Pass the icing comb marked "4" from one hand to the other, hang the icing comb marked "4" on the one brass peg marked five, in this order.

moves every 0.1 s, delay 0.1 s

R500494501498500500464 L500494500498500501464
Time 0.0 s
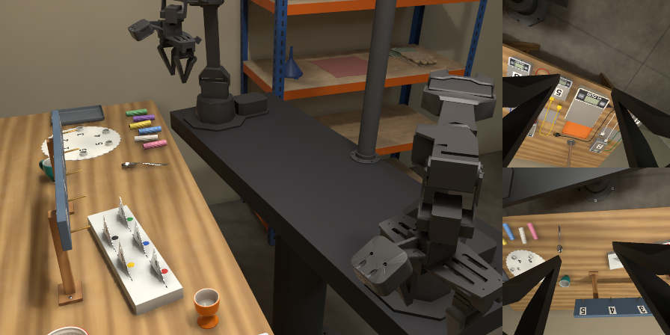C530 R452608559500600501550501413066 L554618363501600503550502413066

R499495498498502500500 L497495504498498501500
R498497495497504498500 L492495510498496501500
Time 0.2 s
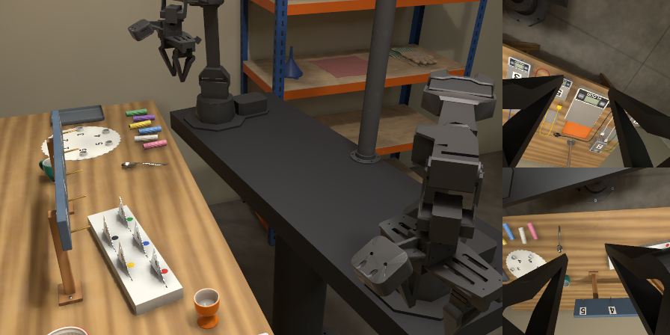C530 R452608559500600501550501413034 L554618363501600503550502413042

R496499489497509496500 L482499520499492501500
R495502483496514493500 L470502530500487501500
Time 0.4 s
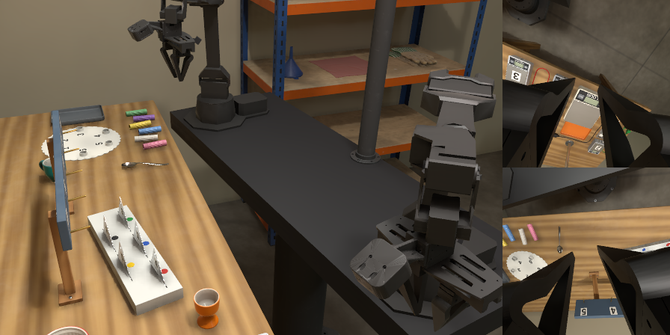C530 R452609558502600501546500411030 L553619365502600504554502416030

R493503479495518492500 L460505539500483501500
R492503475495520490500 L454508544501481501500
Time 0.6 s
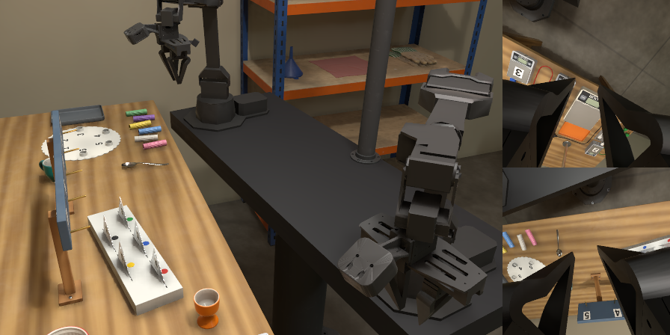C530 R451610555507600500537498407030 L547621370502600505562503422030

R491503474495520490500 L451511546501481500500
R491503473495521489500 L450516544502480500500
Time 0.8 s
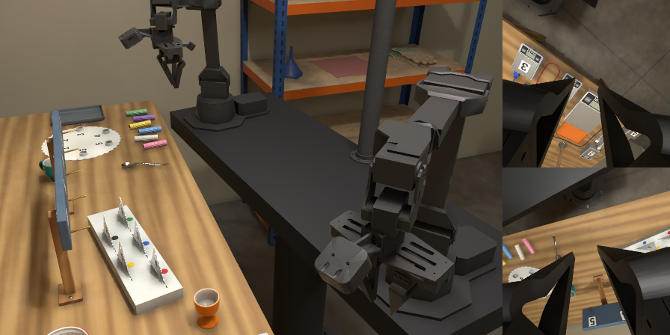C530 R450611552511599498529495404030 L541623376502600507569504428030

R492503473495521489500 L450519543502480500500
R492502473494521489500 L450520542502480500500
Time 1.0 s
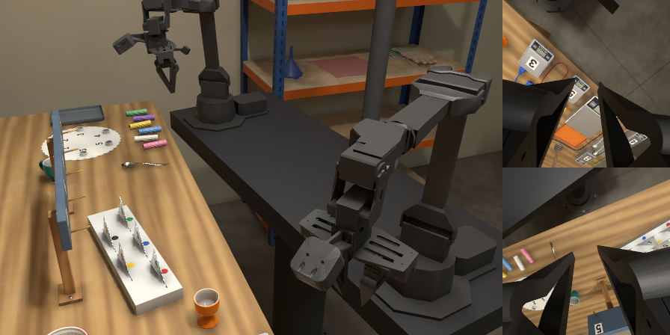C530 R449613547518598495514492401030 L531627384502600509580504440030

R492501474494521489500 L450521542502480499500
R492501474494521489500 L449522543503480499500
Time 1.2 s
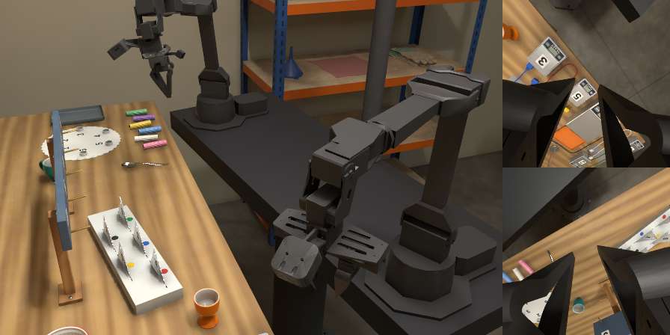C530 R448615543523597491501490401030 L523630391501599510586504450030

R491501474495521489500 L448520543503479500500
R491501473495521489500 L448517544502479501500
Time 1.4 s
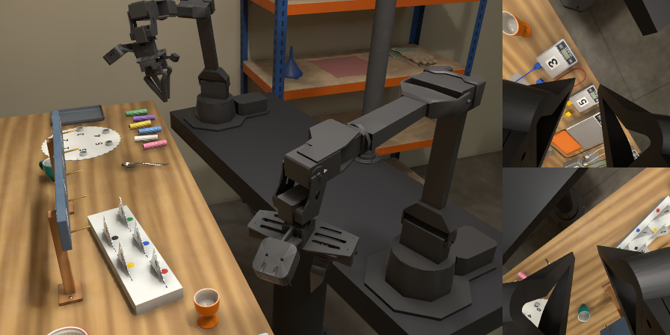C530 R446616539527595486488489401030 L515634398501599512592504461030

R491500473495521490500 L448516544502479501500
R490500472494522490500 L448516545502480501500
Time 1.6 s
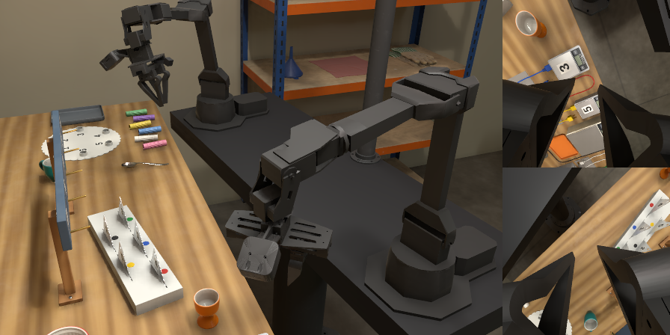C530 R445618535531593482476489404030 L507637405499599513596504474030

R491500472494522490500 L447517544503480501500
R491501472494522489500 L445515543502480501500
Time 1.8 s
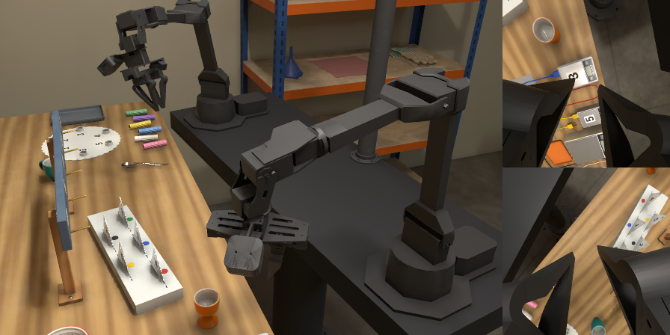C530 R444619532533592478466489406030 L501640410499599515598503483030

R492504473495521489500 L444515543502479501500
R493507474495521489500 L444515543502479501500
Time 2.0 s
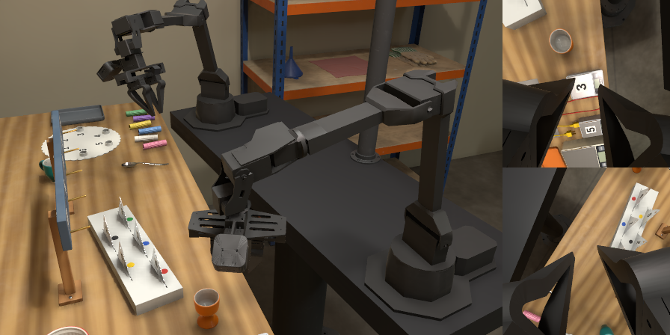C530 R442620527536589471451491413030 L491644419498599516600502498030

R493508474496521489500 L444516544503479502500
R492509474496522489500 L444515545503479502500
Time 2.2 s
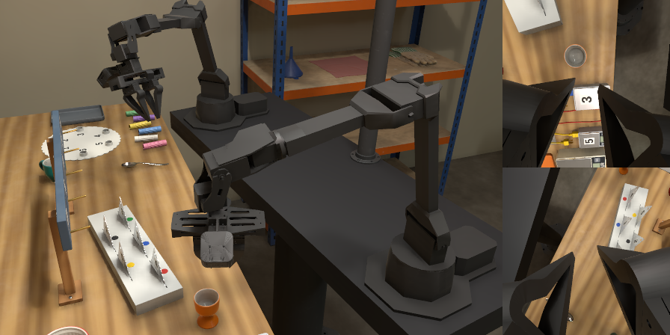C530 R441622523537586465441493420030 L483648426497598517599501511030

R491508474496522489500 L444514545503479502500
R490506474496522489500 L444512545503480502500
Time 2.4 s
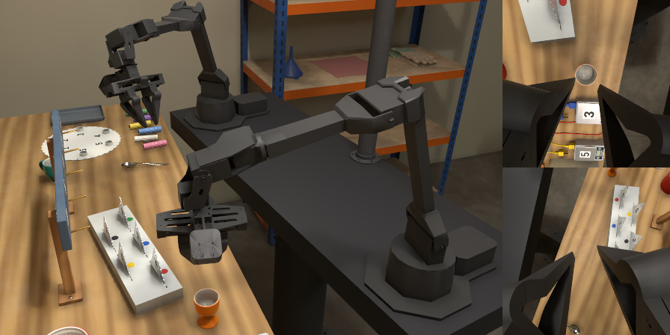C530 R440625519538583459431496428030 L475651433495598518597500524030

R490505475496521489500 L445511544503480502500
R491505477496521489500 L448510543503480502500
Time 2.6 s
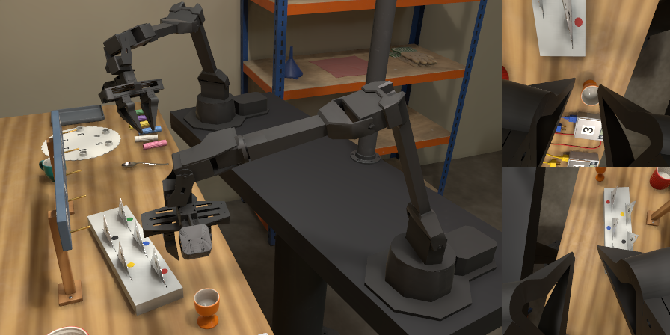C530 R438626515537580454423500437030 L467654440494598519594499535030

R493503480496518491500 L455507537502483502500
R494501484497514493500 L465503529502487502500
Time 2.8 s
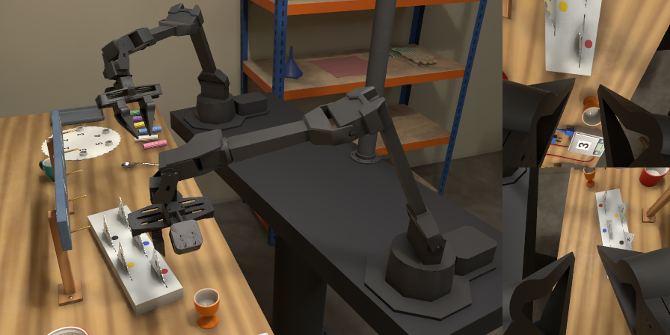C530 R437627512537578450418503444030 L461657445492598520590498544030

R496498489497509496500 L476499518
L485495508501496502500
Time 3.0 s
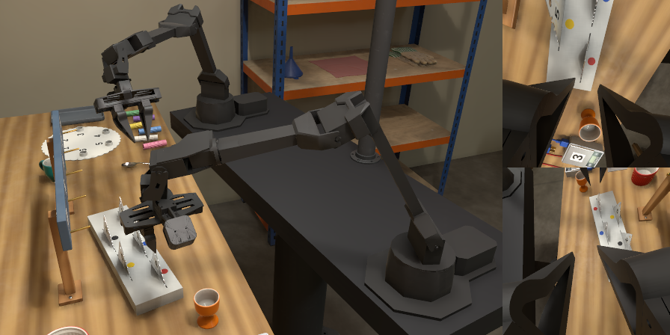C530 R436629510536576446413506451030 L456659450491598520586497551030

R499495497498502499500
L494492501500499502500
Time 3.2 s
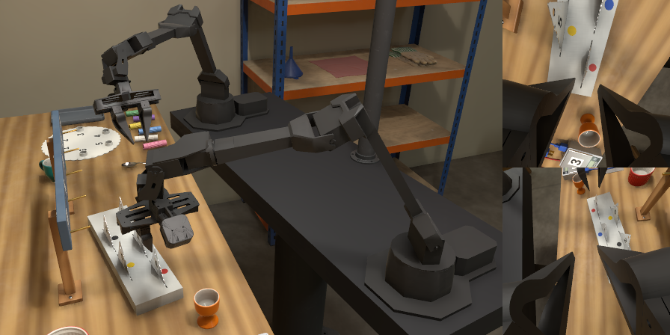C530 R436629509535576445413505452030 L455659451491598520586497552030

hold
L496492501500500502490
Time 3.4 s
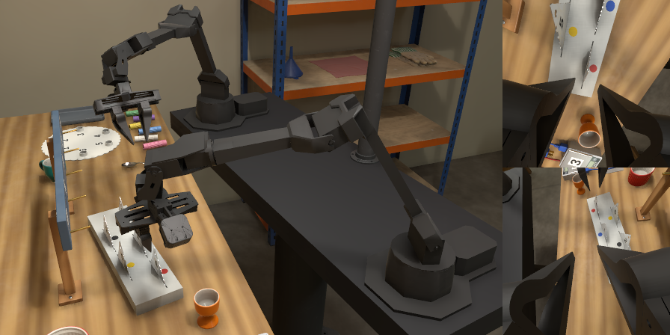C530 R436629509535576445413506452030 L454659451491598520585497552030

L497495501
L498500500
L498507499500499501500
L498515499499499501500
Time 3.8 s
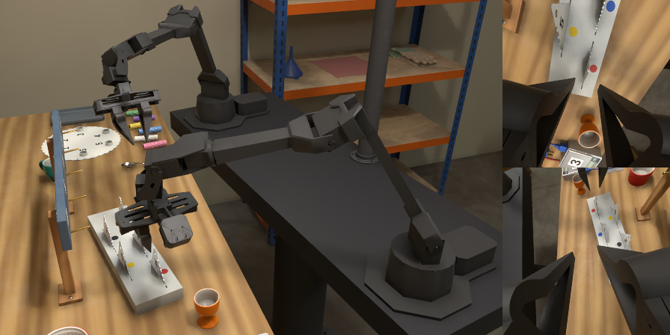C530 R436629509535576445413506452030 L454659450490597520585498552030

L497521499
L496524500
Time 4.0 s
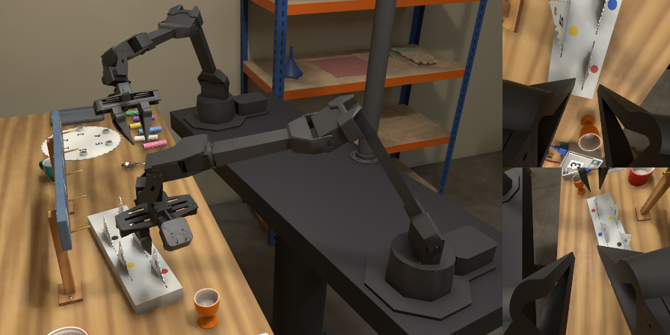C530 R436629509535576445413506452030 L454662450491598520585498552020

L496523502
L497520504500500502500
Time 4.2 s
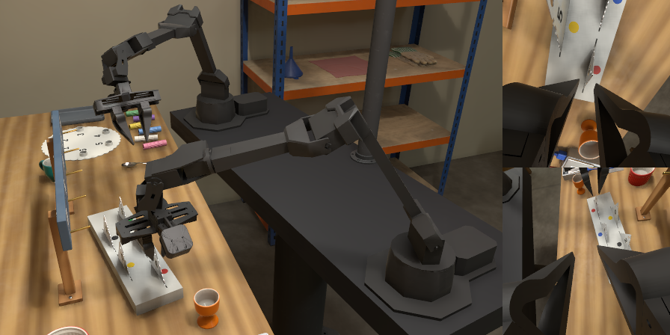C530 R436629509535576445413506452030 L454667450491598519585498553020

L497515505
L498510505
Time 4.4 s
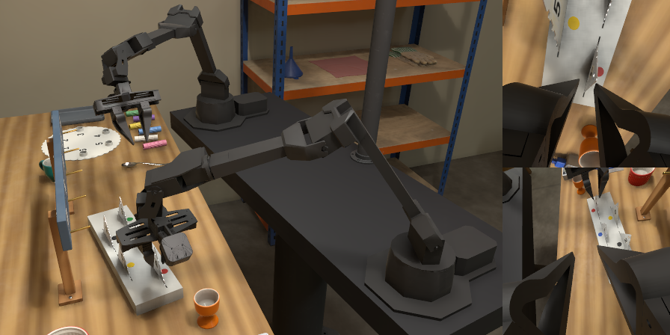C530 R436629509535576445413506452030 L453671450490598519585498553020

L498505505501500501500
L498501503
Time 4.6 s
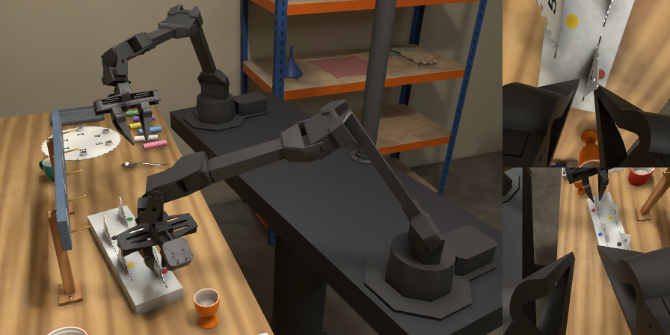C530 R436629509535576445413506452030 L453672451490598519585498553020

hold
L498497502500500501480
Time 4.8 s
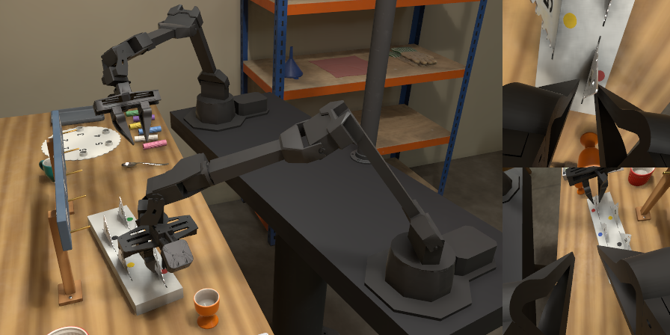C530 R436629509535576445413506452030 L453674451490598520585498553020

hold
hold
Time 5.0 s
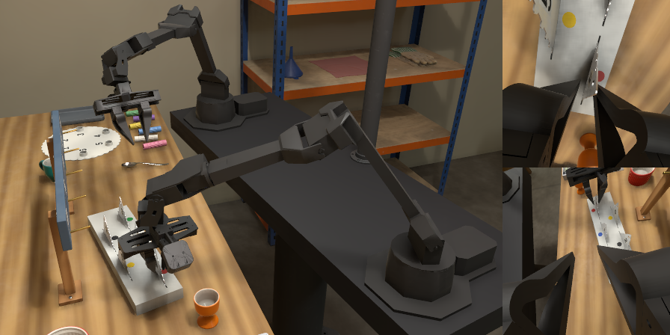C530 R436629509535576445413506452030 L453674451491598520585497553000

hold
hold
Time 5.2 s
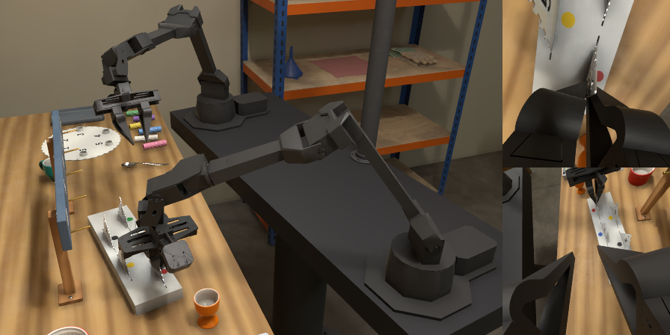C530 R436629509535576445413506452030 L453674451491598520585497553000

hold
hold
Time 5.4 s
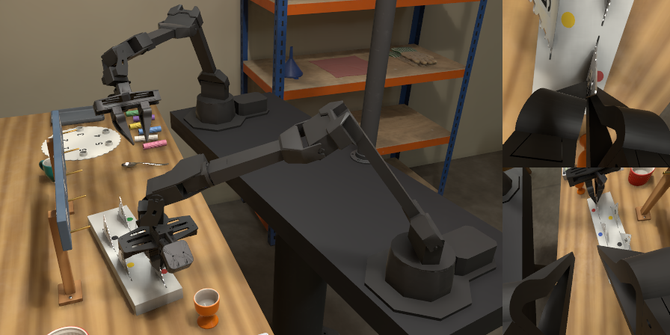C530 R436629509535576445413506452030 L453674451491598520585497553000

L495482501500500504500
L493470501500500506500
L493460500
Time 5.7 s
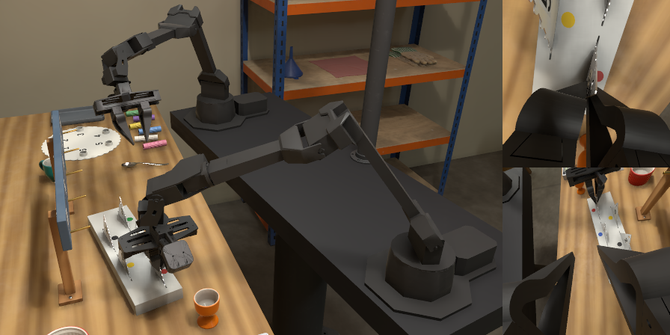C530 R436629509535576445413506452030 L454674451491598520585497553000

L494450500
L495440500
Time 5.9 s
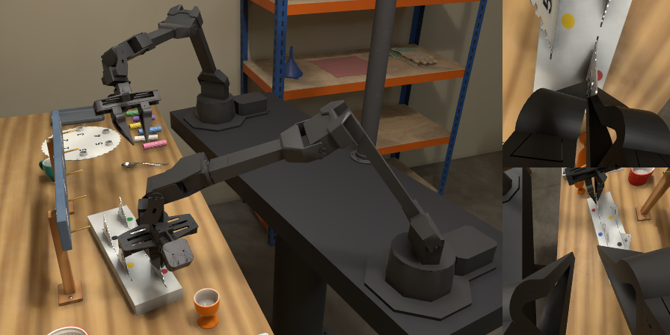C530 R436629509535576445413506452030 L454670451490598520585497553000

L497433501
L495429507501501507500
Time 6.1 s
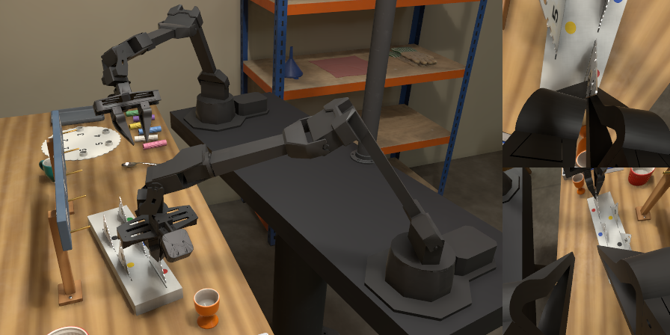C530 R436629509535576445413506452030 L454664451490598520585498553000

L493428516504501508500
L489434530507501510500
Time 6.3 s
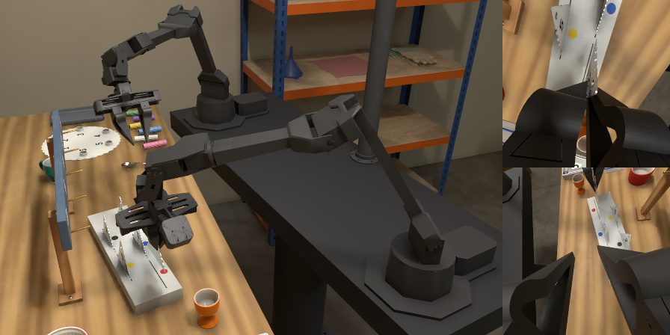C530 R436629509535576445413506452030 L453656452489597521585498553000

L487443544510501512500
L486461556513501511500
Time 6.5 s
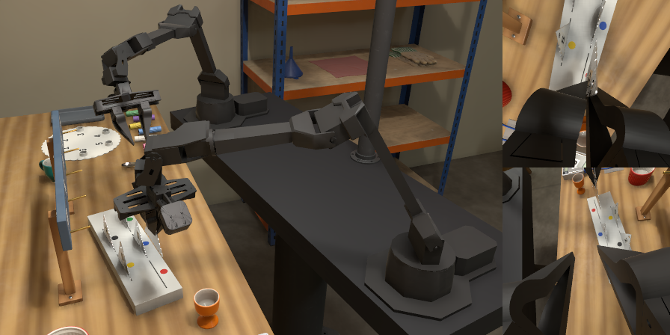C530 R436629509535576445413506452030 L452650458486596525585498553000

L486475564516502511500
L483480568517501511500
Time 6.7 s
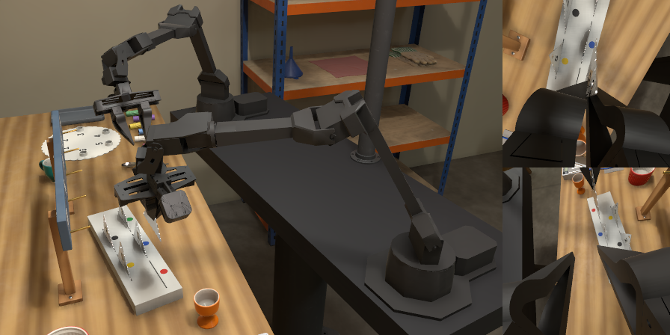C530 R436629509535576445413506452030 L450648467483593533585497552000

L481482566517501512500
L482484562516501512500
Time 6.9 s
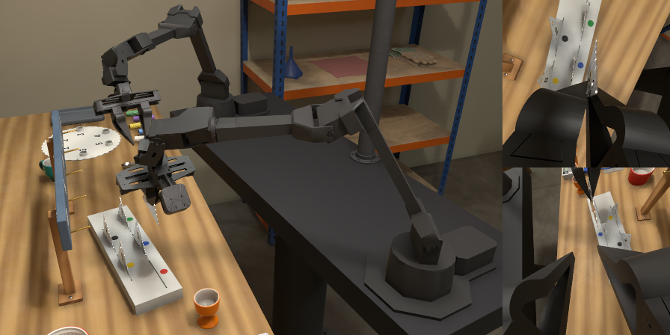C530 R436629509535576445413506452030 L448646477478588541586497551000

L482485555515501511500
L485484542512501510500
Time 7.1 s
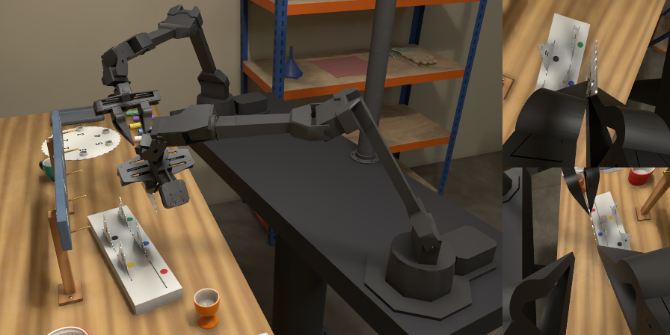C530 R436629509535576445413506452030 L445645487474584548586498550000

L488485530509500507500
L491485517
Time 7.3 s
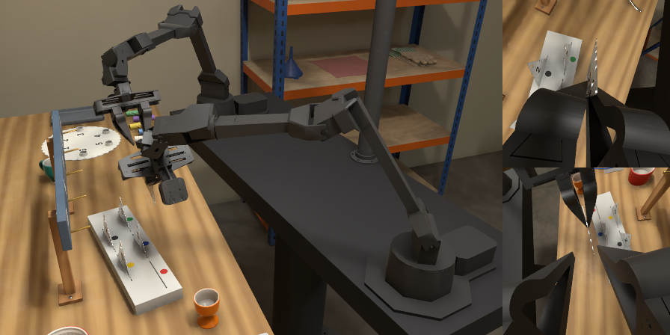C530 R436629509535576445413506452030 L444645492472580553587497550000

hold
hold
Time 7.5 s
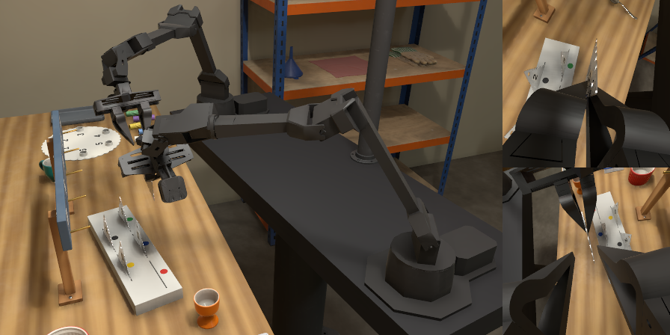C530 R436629509535576445413506452030 L443644494471579554587497550000

hold
R502495496498500500490
R504497492497500500500
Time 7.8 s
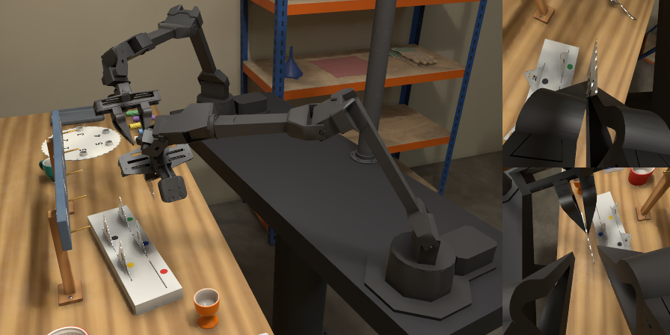C530 R436629509535576445413506452030 L443644494471579554587497550000

R506502484496500499500
R508506478495501499500
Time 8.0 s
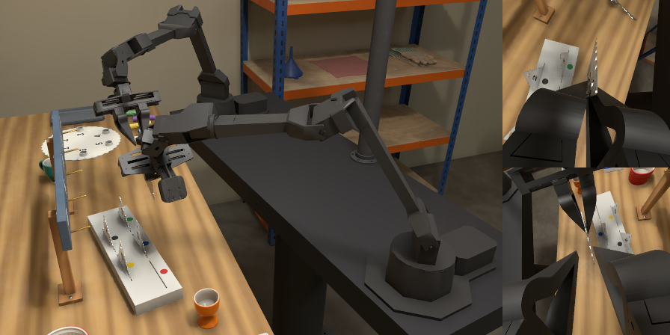C530 R436630508535576445412506452020 L443644494471579554587497550000

R509510474
R509512474495501499500
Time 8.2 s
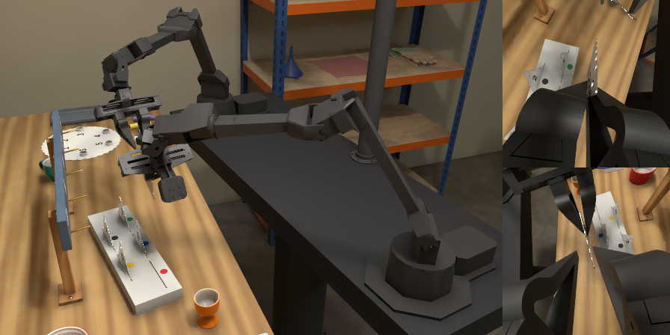C530 R437633505536575444412507452020 L443644494471579554587497550000

R509511477
R507508480
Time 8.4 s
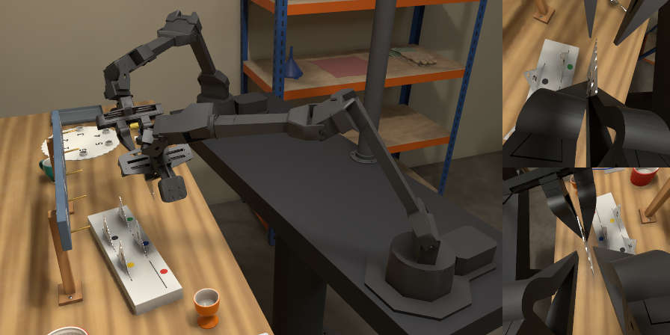C530 R439637502536574444412507453020 L443644494471579554587497550000

R505503485
R504498489497500500480
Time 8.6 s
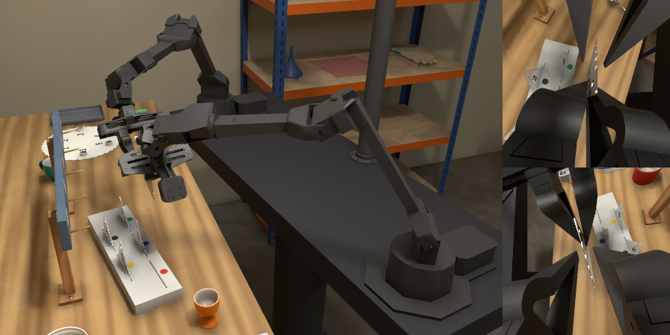C530 R440640499536574443412507453020 L443644494471579554587497550000

R503494492
hold
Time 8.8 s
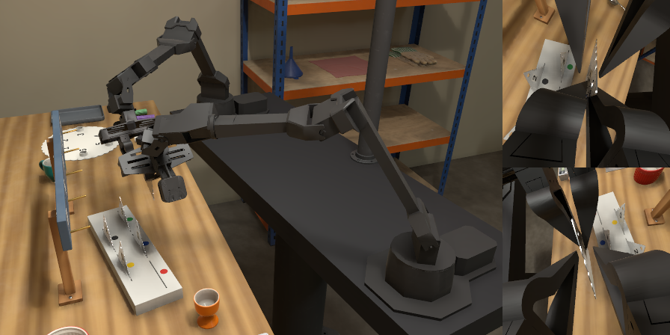C530 R441642498537574443412507453001 L443644494471579554587497550000

L496488504
R501489496
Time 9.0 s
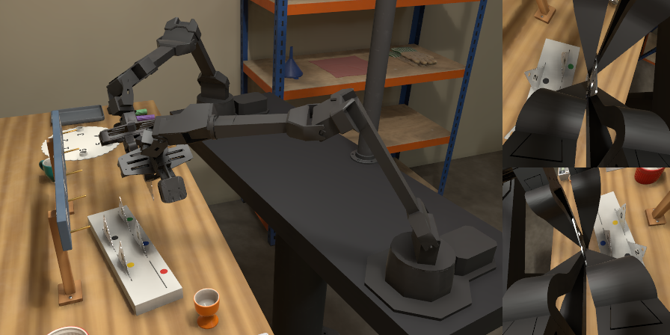C530 R441642498537574443412507453000 L443645493471579554586497550000

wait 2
L497488504501500503525
hold
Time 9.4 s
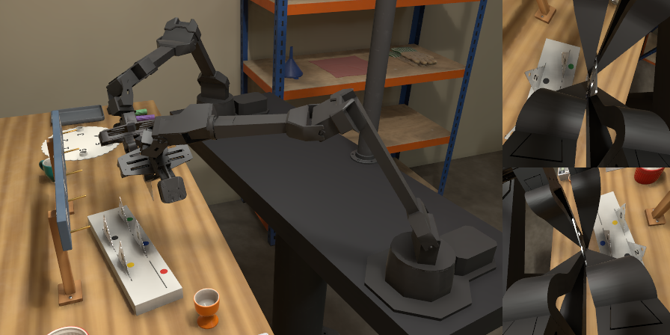C530 R440642498537574443412507453000 L443645493471579554586497550000

hold
hold
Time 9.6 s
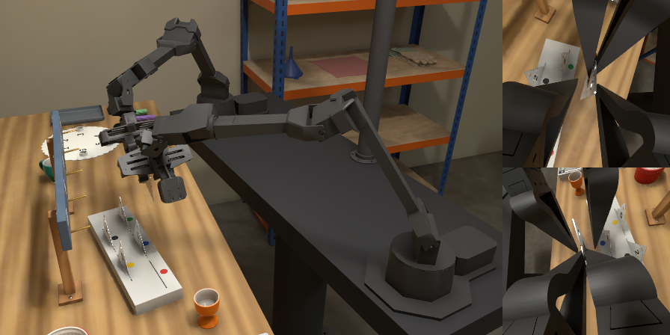C530 R441642498537574443412507453000 L443644494471579554586497550025

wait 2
L500477499501500504500
R500487497 L505467494502500505500
R499479500496501501500 L511460486
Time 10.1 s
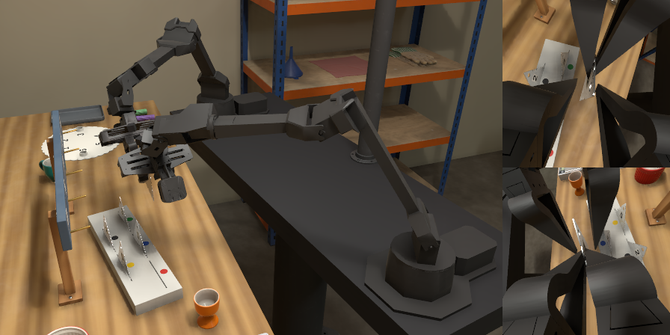C530 R441642498537574443412507453000 L443644494471579554587497550025

R496470505495501501500 L518454478502499505540
R491467513493502501500 L525457471501499505540
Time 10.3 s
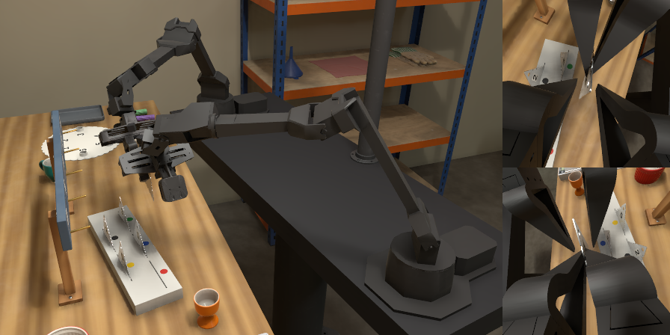C530 R441642498537574443412507453000 L445641492471579554587498550025

R483464523491504501500 L532463468501499504529
R472466533487507500500 L538470467
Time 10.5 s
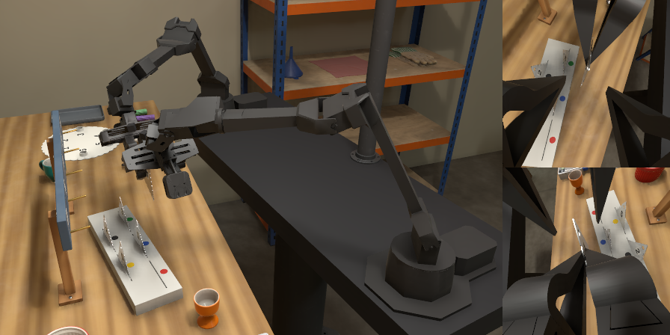C530 R440641500537573443412507453000 L449637487470578554586498550066

R462473540486510499500 L541475467501499504500
R456481547484512498500 L540478468
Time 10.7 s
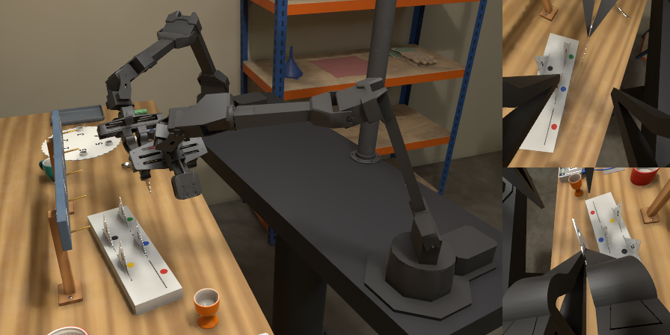C530 R436639505535570438411505455000 L455635482470578554587498550066

R454486551484513497500 L536480471
R455488553484514497500 L528482478
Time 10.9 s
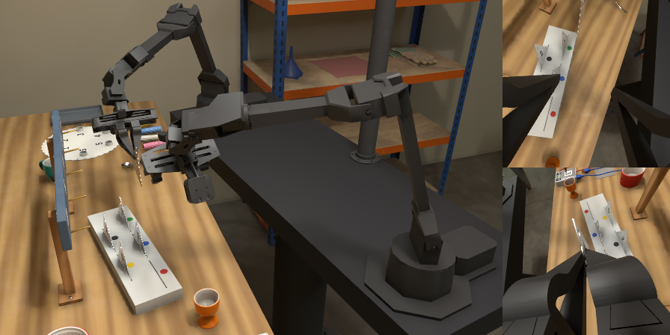C530 R429640513532566432409503460000 L461634477470578554586499550066

R456488552484514496500 L521485485501499503500
R458485550483513496500 L513486493
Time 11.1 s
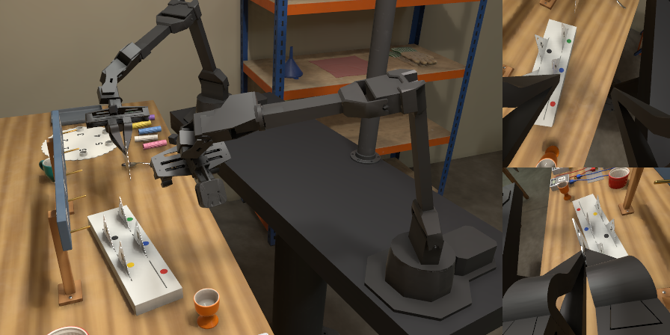C530 R421641521529560425406503466000 L465633473469578554586499551066

R459482548483513496500
R459481547484512496500
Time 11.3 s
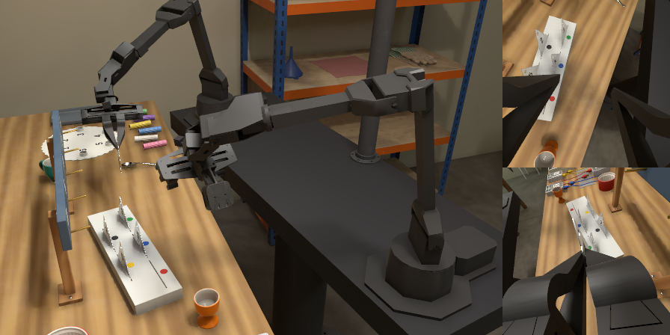C530 R414642529525554419404502472000 L467634472469578554586498551066

R460482545485512497500 L502486500
R461488536487510497500 L502486500500500503500
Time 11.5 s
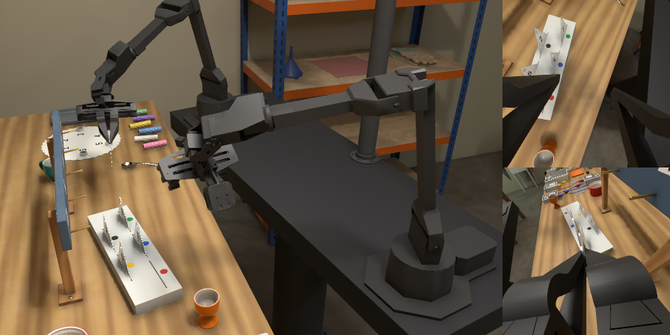C530 R408641537521547414403503478000 L467634472469578554586498551066

R461493526489508498500
R466495512
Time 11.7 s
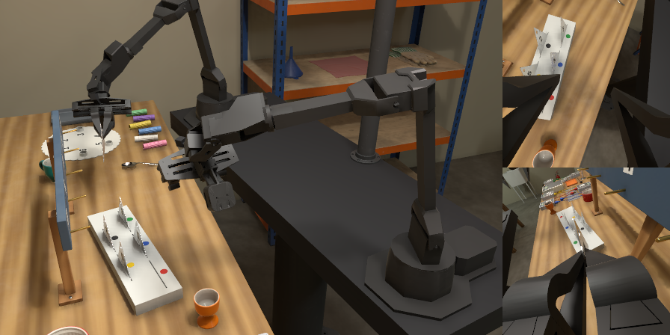C530 R401641543517542411401503483000 L467634472469578554586498551066

R472499503
R479495497
